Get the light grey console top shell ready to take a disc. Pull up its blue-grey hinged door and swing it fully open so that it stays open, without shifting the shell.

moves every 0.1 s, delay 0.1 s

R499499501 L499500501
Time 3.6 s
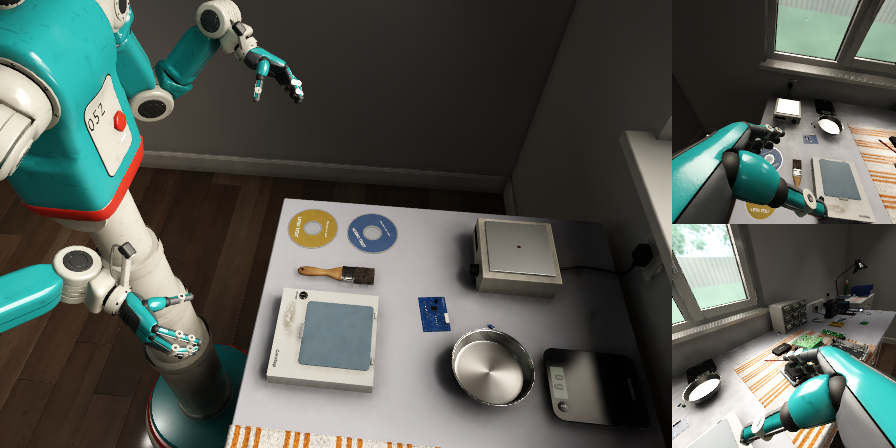C550 R453659337584547526531498405064t510492581i514569582m503570583r492570580l481569568e386620313 L478637431516557419409477466063t510508581i514431582m503430583r492430580l481431568e415648448

Lm500501500
Li499500500m500513499r500507501l500501501
R499500500 Lt500500499i497500499m500529490r500528496l501516505
Li496500498m501537475r501542478l504536497
Lt500500498i497500498m501528471r502535465l505541479
Lr501516471l503527470
Lr500503485l501508475
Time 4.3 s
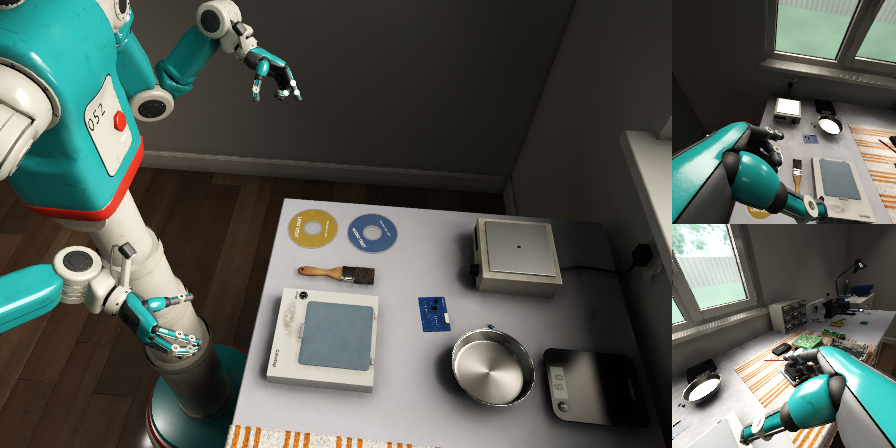C550 R453659337584547526531498405064t510492581i514569582m503570583r492570580l481569568e386620313 L478638431516557419409477466047t510507580i510432582m503468561r493471561l485466566e415648448

Lm501501496r500500496l500500489
Lm501500497
Rt505502501i500502499m500501500 Lm500500497r500500498l500500499
Rt524517500i501506497m500506499r500503499 Ll500500499
Rt538538491i502516491m500515497r499509497l498503498
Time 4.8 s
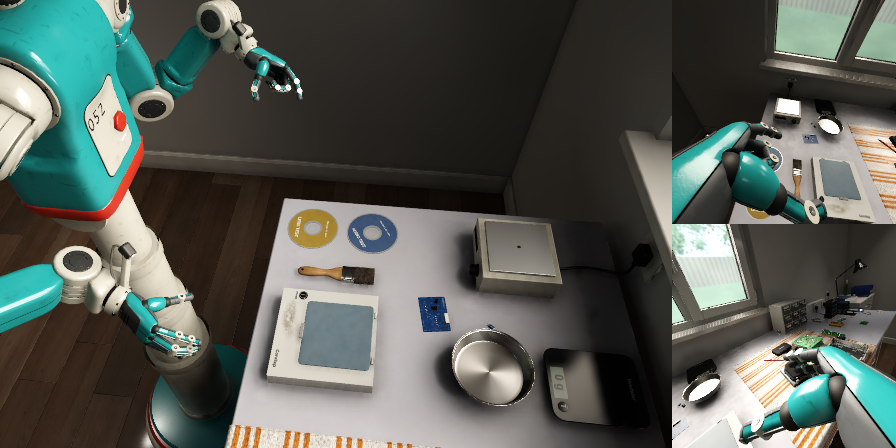C550 R453659337584547526531498405064t512493582i514570582m503570583r492570580l481569568e386620313 L478638431516557419409477466046t510507579i510431580m504472550r493474546l486474541e415648448

Rt534555478i503520486m500522492r498519490l496506496 Lr500500499l500500499
Rt509560468i503519485m500524487r497521487l493511491
Rt492544474m500513491l494510490 Lr500500499
Rt486523487i501504496m500507494r499506495l496505495
Rt491507498i499497503
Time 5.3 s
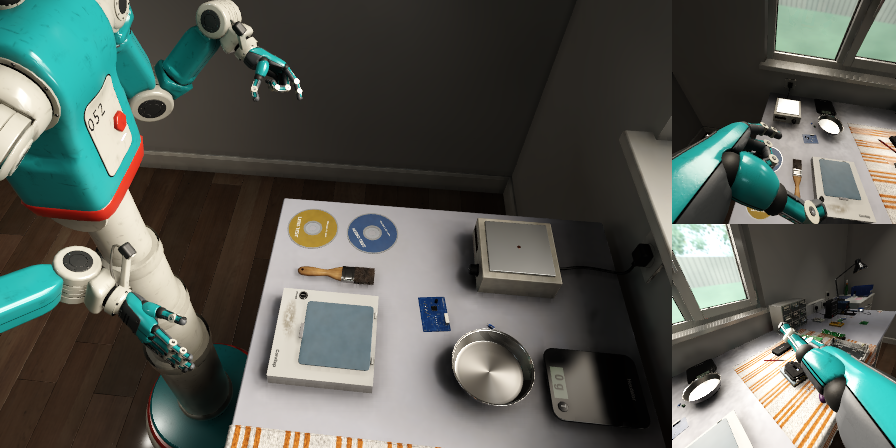C550 R453659337584547526531498405023t545563551i518594565m502597571r489594567l475579559e386620313 L478638431516557419409477466046t510507579i510431580m504472549r493474544l485474540e415648448

Rt496496504i495482514m500485509r500493506
Rt495487508i494461519m500452511r501464513l501485509
Rt488477507i495446514m501434489r504439497l507458506
Rt480471501i498457505m502447470r504443472l511449486
Rt481475496m502475469r502467465l509463472
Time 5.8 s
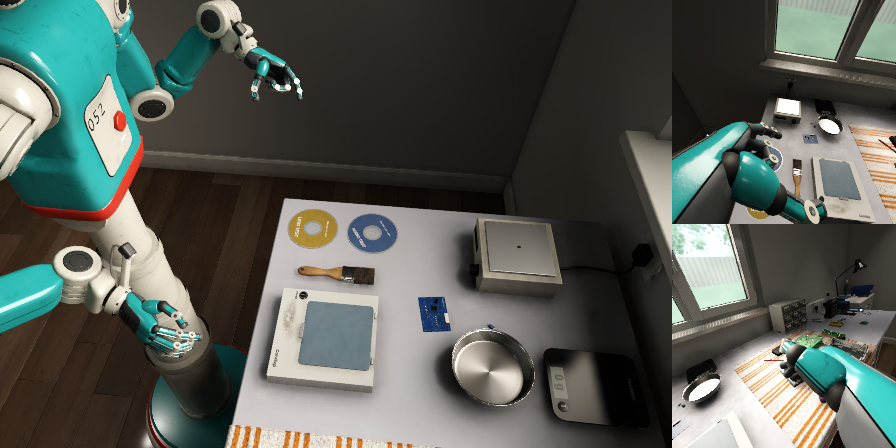C550 R453659337584547526531498405000t531552558i511550585m503541574r493545576l478551569e386620313 L478638431516557419409477466046t510507579i510431580m504472549r493474544l485474540e415648448

Rl506486476
Ri500497499m500499495
Rt497497499m500500498r500500497l501500496
R501497501498498499500t498498499i500497499l500500497 L499500497501501499500
R505494502495495498500i500498500 L499502493503502498500i500501500
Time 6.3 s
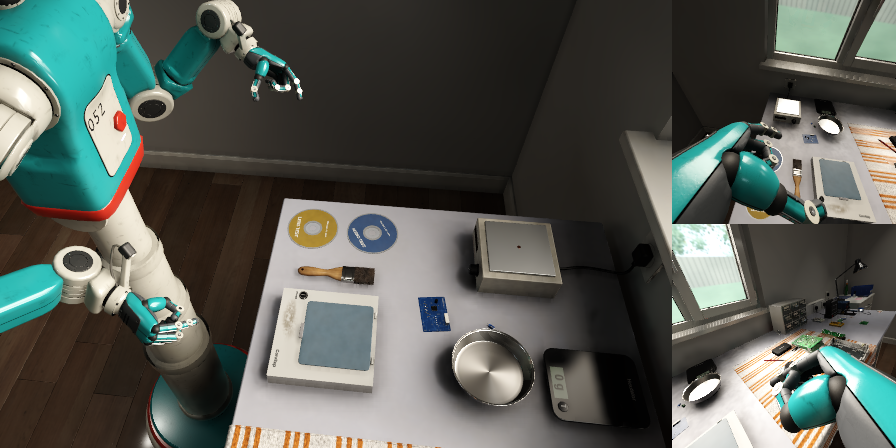C550 R453659337584547526531497405000t515531554i511534583m504529549r493526544l485525541e386620313 L478638431516557419409477466046t510507579i510431580m504472549r493474544l485474540e415648448

R510491502491491497500 L499504488506503497500t500496501i500504501l501500499
R513489503489488496500i500498500 L500506484508503496500t500487502i500513502m500500499r500500498l501500498
R513487504488487495500i500499500 L500506482508504496500t500497500i500502500m500499500r501500500l501500500e496500498
R513486504487486495500 L499506481508504496500t500487501i500512500m500500499r500499499l500500499e497500499
R512486505487486495500 L499506481508504496500t500506497i500495496m500500501r500500501l500500501e499501499
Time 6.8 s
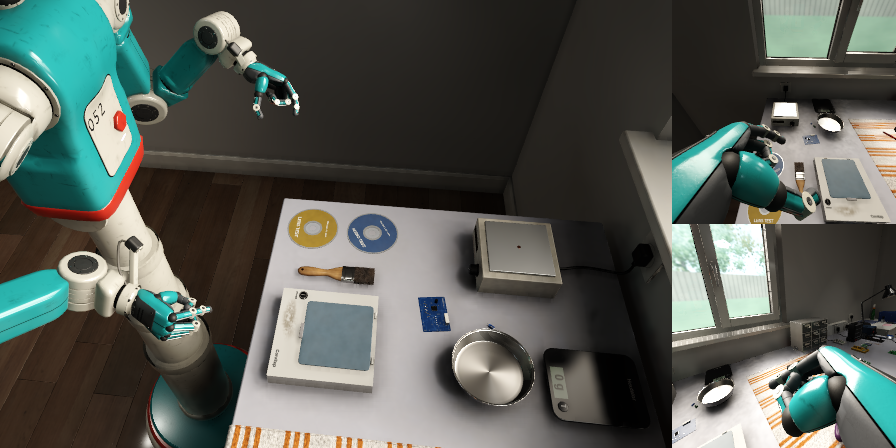C550 R460654338581547534548478415000t514530553i511531582m504529549r493526544l485525539e390618310 L478641423515565426406487470035t510500581i510438581m504471549r494474543l486474539e413648446

R511487506487487495500 L500505481508505496500t500497500i500503500m501500500e501500503
R511487506487487495500 L501505482509505496500t501488499i501512499m500500498r500500499l500500499e503499502
R510487506487486495500 L500505482509504496500t500502497i500497498m500499500r500499500l501500500e503500497
R509488506488486495500 L500505481508504496500t500496500i500504499m500500499r500500499l500500499
R508489506488487495500 L500505481508504496500t500513498i500490495m500500501r500500501l500500501
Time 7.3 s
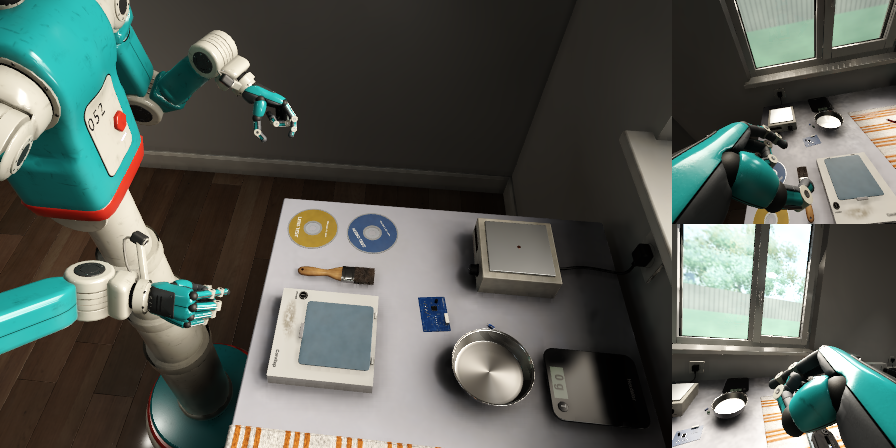C550 R466647341575550543565455438000t514530553i511532582m504529549r493526544l485525539e396612307 L478644412515575436403499476027t510495579i510444580m504471548r493473543l486474539e414648446

R507489506487487495500 L500504481508504496500t500504496i500496497
R506490507487486495500 L501504481508504496500t500496500i500504500r500500499l500499500e509500499
R506491507488486495500 L501504482508505496500t500503498i500498498m500500501r500499500l501500500e511500502
R505492507488487495500 L501504483508505496500t500499497i500499499r500499500e509501496
R504493506487487495500 L500504482508504496500t500493499i501507498m500500499r500500499e509501493
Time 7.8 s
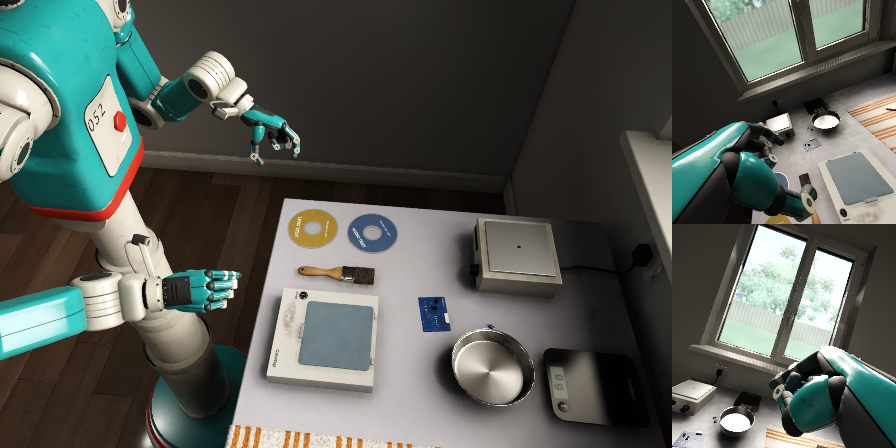C550 R470642344568554549572438469000t514530553i511532582m504529549r493526544l485525539e400607304 L479647402516583447402509485033t510499579i510441577m504471549r493473543l486474539e417649443

R503494506487486495500 L500504482508504496500t500502498i500500497m501500500r500501500e512499497
R502495505488486495500 L501504482508504496500t500501496m500500501e513499496
R502497505488487495500 L501505483509504496500t499504496i499496497m500500501r500500501e513499494
R501499505487487495500 L501505483509504496500t500499496e512499493
R500499505487487495500 L501505483508505496500t500495500i501506499m500500499e512498493
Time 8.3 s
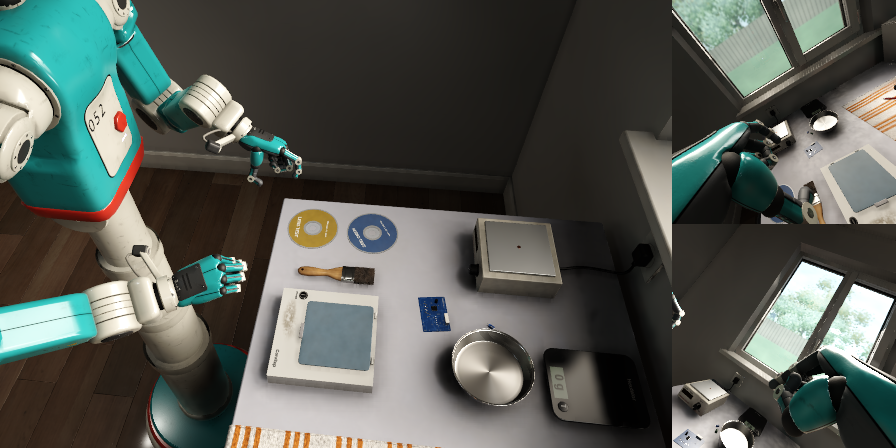C550 R472640346561561551569428503000t514530553i511532582m504529549r493526544l485525539e403604303 L480650392519590460402519495033t510499574i510441573m504471549r494474544l486474539e423648440

R499501504487487495500 L501505483508505496500t500489500i501512498m500500498r500500498l500500499e514497495
R498503503487486495500 L501505484508504496500t500498499i500503500m500500499r500500499l499500500e517496496
R497505503488486495500 L501505484508504496500t500502499i500496501m500500501r500500501e518496496
R497506502487487495500 L501506484508504496500m500500501r500500501l500500501e517495495
R497508501487487495500 L501506485508504495500i500496500e514496492
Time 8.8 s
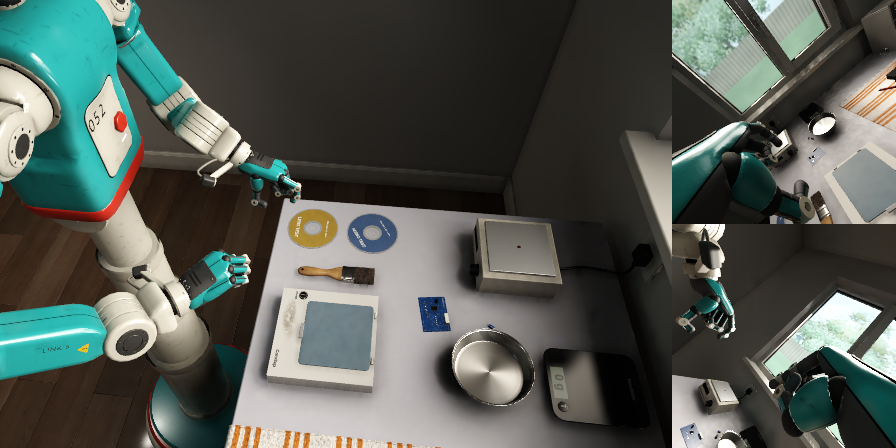C550 R472643347554568550558427537000t514530553i511532582m504529549r493526544l485525539e404604304 L481653382524593472404526507027t510495573i510445573m504471549r494474543l485474539e431647437

R496509501487486495500 L501506486508504496500
R495511500487486495500 L501506486508505496500
R494513499487486495500 L501507486508505496500
R494514499488487496500 L501507487508504496500
R495514498489489496500 L501506489507503496500
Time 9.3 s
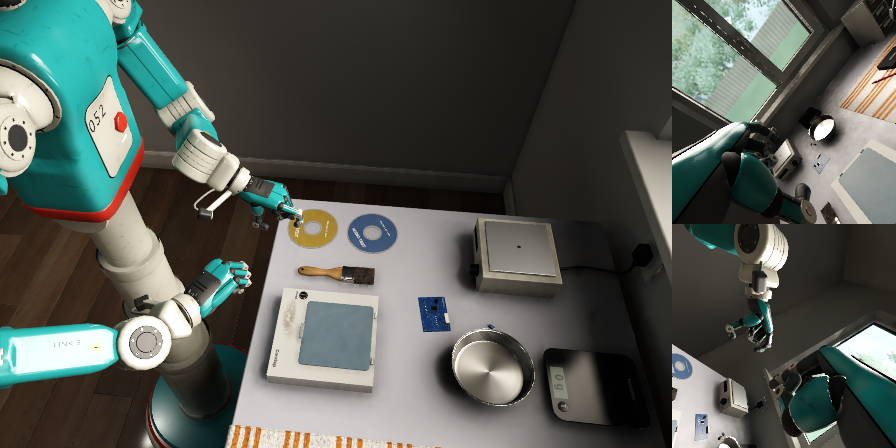C550 R471649346548575546539436566000t514530553i511532582m504529549r493526544l485525539e406607304 L482657374530594485407532519029t510496572i510442572m504471549r494474544l486474540e435645432

R496512498491491497500 L501505492505503497500
R497509499493493498500 L500504495504502499500
R497505501496496499500 L499502498502501499500
hold
R498500501
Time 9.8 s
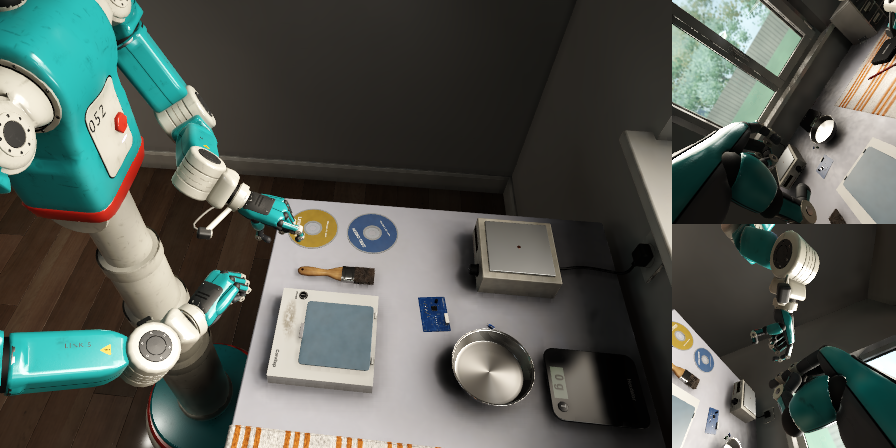C550 R470654345545579542527443578000t514530553i511532582m504529549r493526544l485525539e408610305 L483659370533594491410535525029t510496572i510442572m504471549r494474544l486474540e437645428

hold
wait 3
R498498502500500499500 L498499503
R497498503
hold
hold
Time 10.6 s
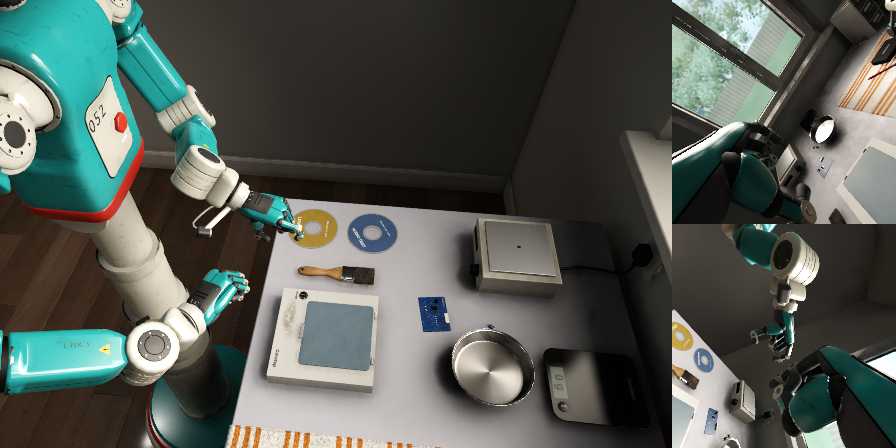C550 R469654345545579542527443578000t514530553i511532582m504529549r493526544l485525539e408609305 L483659371533594490410534525029t510496572i510442572m504471549r494474544l486474540e436645429

hold
R499500501 L499501501
R499504501e501506500 L499504501e503503499
R499509501e501511500 L499509501e503509499
R499514501e501516500 L499514501e502515498
R499518501e501520500 L499519501e501519498
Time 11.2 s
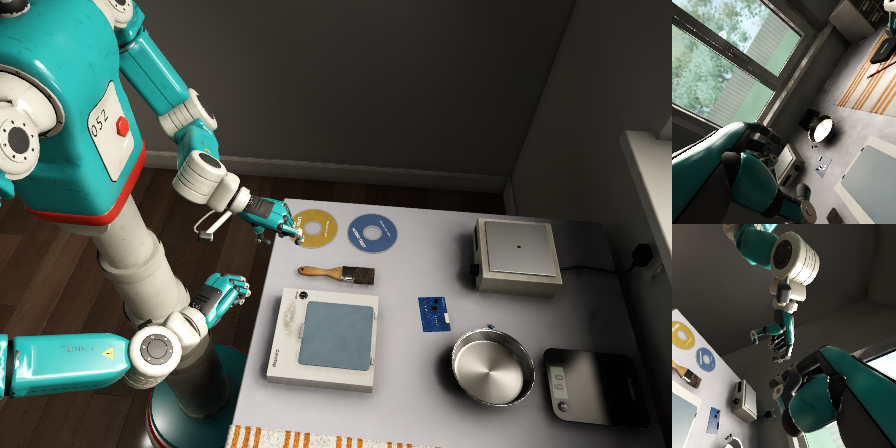C550 R469657345545579542527443578000t514530553i511532582m504529549r493526544l485525539e408612305 L483663370533594490410534525029t510496572i510442572m504471549r494474544l486474540e437647429

R498523501e501523501 L499523502e500521499
R498525501e501525501 L499525502e500521499
R498524502e501524501 L499524501e500521499
R499521502e501522500 L499521501e501521498
R499520501e501521500 L499519501e502521499
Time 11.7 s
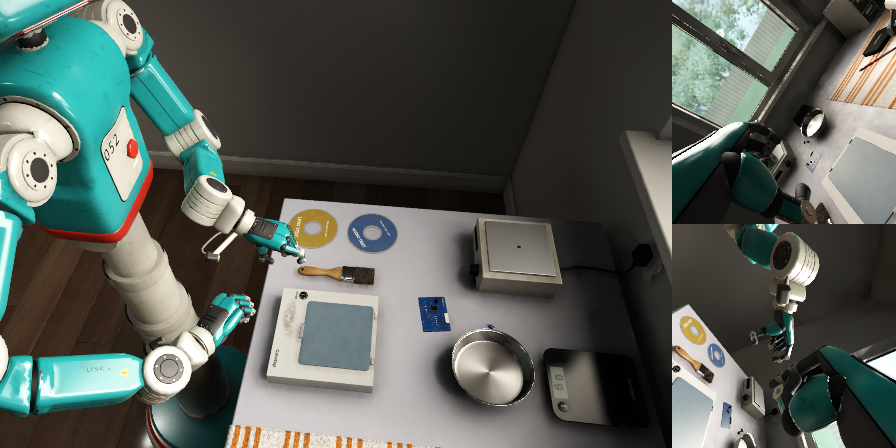C550 R469670345545579542527443578000t514530553i511532582m504529549r493526544l485525539e408624305 L483676370533594490410534525029t510496572i510442572m504471549r494474544l486474540e436658429

R499520501e501521500 L499520501500500500500e502521499
R498520501e501521500 L499521501e501521499
R498519501e501520500 L499519502e501521499
R499520501e501521500 L499519502e501521499
R499519501e501521500 L499520501e502521498
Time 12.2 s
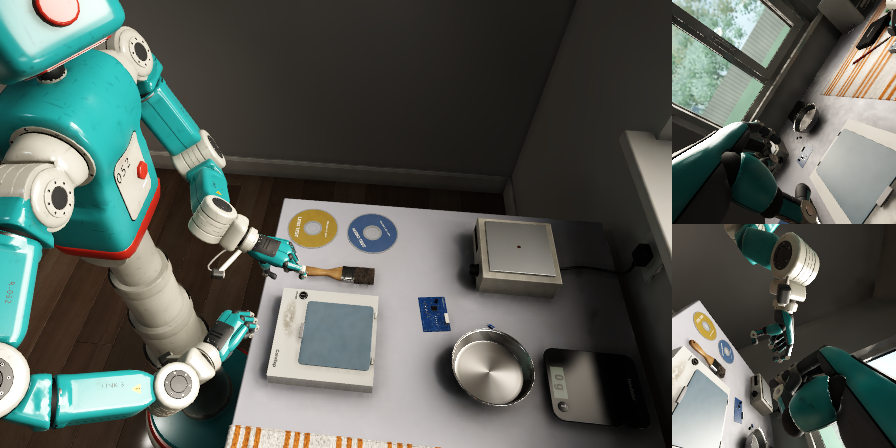C550 R469682345545579542527443578000t514530553i511532582m504529549r493526544l485525539e408635305 L483687371533594491409534525029t510496572i510442572m504471549r494474544l486474540e437670429

R499519501e501521500 L499520501e502521498
R499520501e502521500 L499520501e501521499
R498521501e502521500 L499521501e501521499
R498520501e501521500 L499521501e501521499
R499519501e501521500 L499520501e502521499
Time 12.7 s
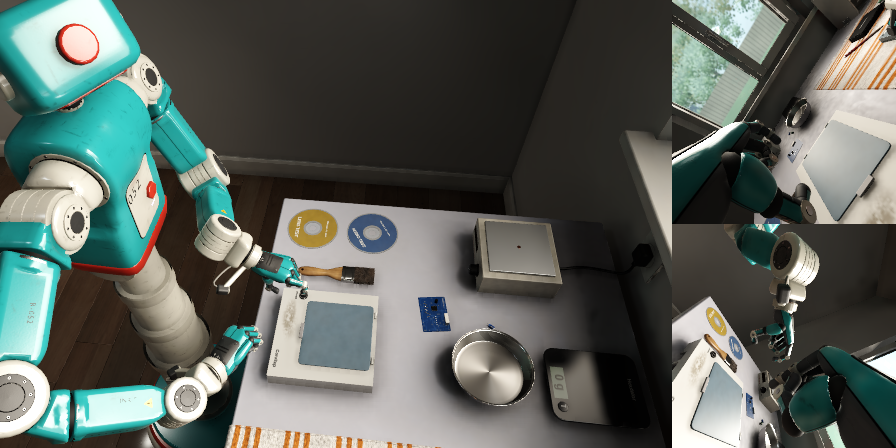C550 R469693345545579542527443578000t514530553i511532582m504529549r493526544l485525539e409646304 L483699371533594491409534525029t510496572i510442572m504471549r494474544l486474540e437681429

R499520501e502521500 L499520501e502521499
R499519501e502520500 L499519501e502521499
R498519501e501520500 L499519501e501521499
R498519501e501520500 L499519501e501521499
R499519502e502520500 L499519501e501521499
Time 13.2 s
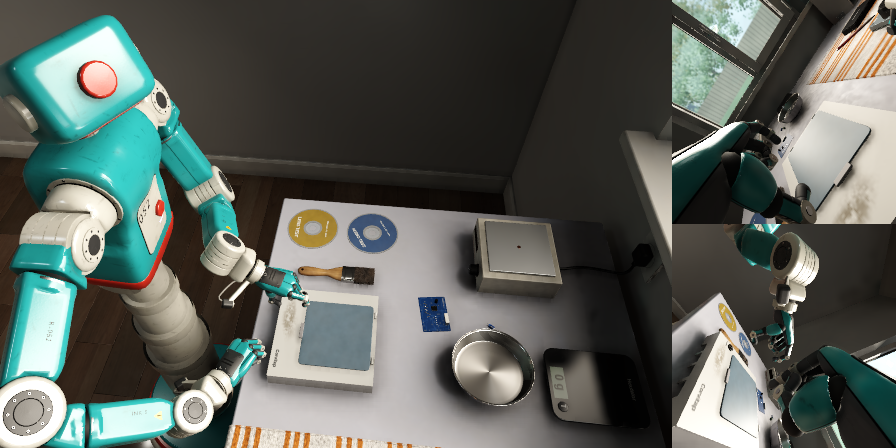C550 R469704345545579542527443578000t514530553i511532582m504529549r493526544l485525539e409656304 L483710371533594491410534525029t510496572i510442572m504471549r494474544l486474540e437693429

R499517502e502518499 L499517501e502521499
R499513501e501515498 L499513501e503520498
R499508500 L499508501e503513498
R498503501 Le501505499
hold
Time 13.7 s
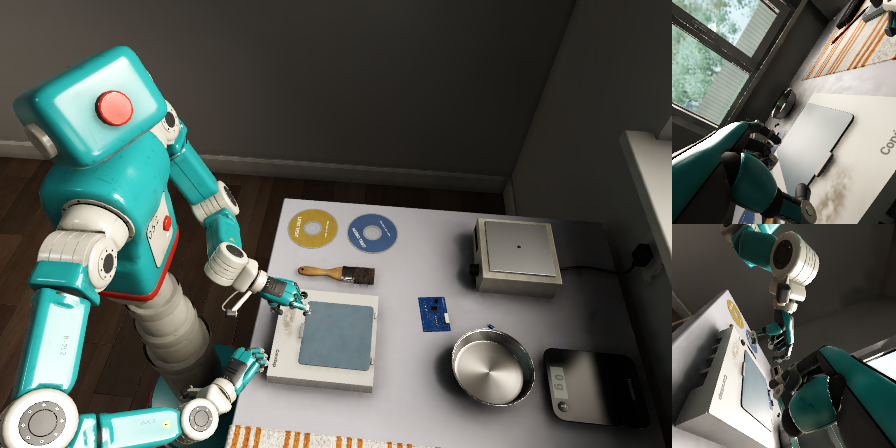C550 R469711345545579542527443578000t514530553i511532582m504529549r493526544l485525539e409664304 L483717371533594491409534525029t510496572i510442572m504471549r494474544l486474540e438703428

hold
hold
hold
R506507509499496500500 L501504501501500502500t500497500i500502500
R513515519498493500500 L504509500501500505500t500489499i501510499m500500499r500500499l500500499
R520522527497490501500 L507513499502501508500t500494500i500505501m499500500r499500500l500499500
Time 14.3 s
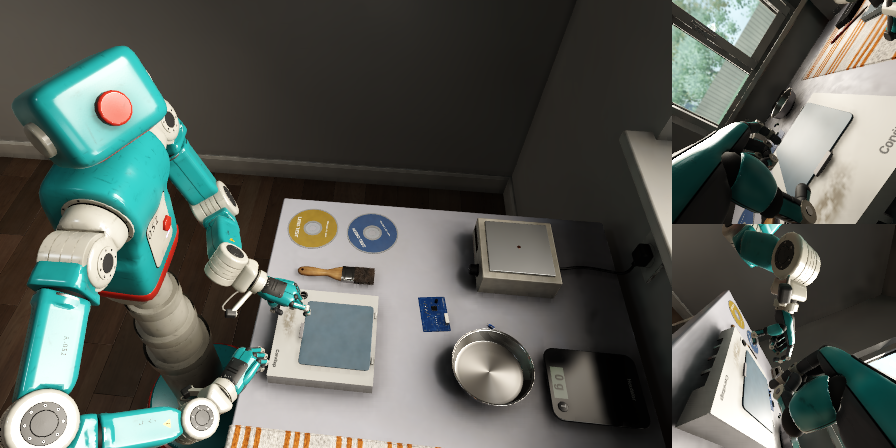C550 R470713347544579543525443579000t514530553i511532582m504529549r493526544l485525539e410667304 L483717371532594491409533525029t510496572i510443572m504471549r494474544l486474540e438703428

R522526530496488501500 L508515498503501509500i500504500m500500499r500500499
R518524527496490500500 L507515499503500509500t501489497i501511497m500500499r500500499l500500499
R512520520498494500500 L504513500502500509500t500499500i500505500m500500501r501500500l500501500
R506514512499497500500 L501511501501500507500i500503501m500500501r500500501
R501509506 L500509501501500505500t500500501i500500501r500500501
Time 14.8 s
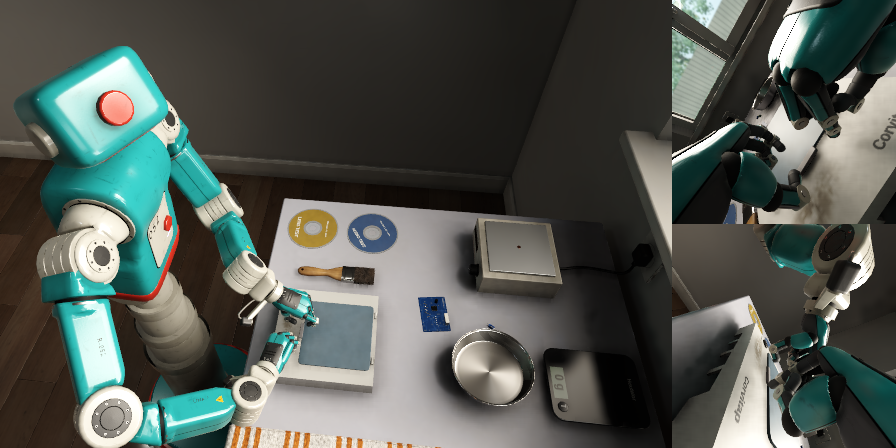C550 R481725360536581546512448584000t514530553i511532582m504529549r493526544l485525539e424683313 L486725370516599496405517527010t511483571i511456571m504471548r494474543l486474539e441702425

R499506501 L499507500t501492498i501508497m500500498r500500499l500499499
R499505500 L499506500t500497499i500503499m501500500r499500500l500499500
R499506500 L500505501t500501500i499498501m500500501r500500501
R499507500 L500504502t500503501i499495502m500500501r500500501
L500503502i499494502
